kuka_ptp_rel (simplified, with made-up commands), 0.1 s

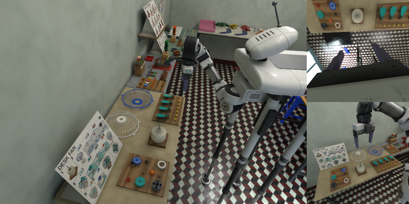R joints 57 121 -49 104 -46 115 -109, 558 53 478, 0 0 -100, -2 -100 0, 89. Torso joints 648. Base. Camera 732 970 1044, -1 -79 -61, -100 -2 5

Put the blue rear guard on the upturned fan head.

PTP_REL {A1 2.34, A2 -1.92, A3 -0.71, A4 1.28, A5 -1.83, A6 -0.48, A7 0.18}
GRIP(55.9)
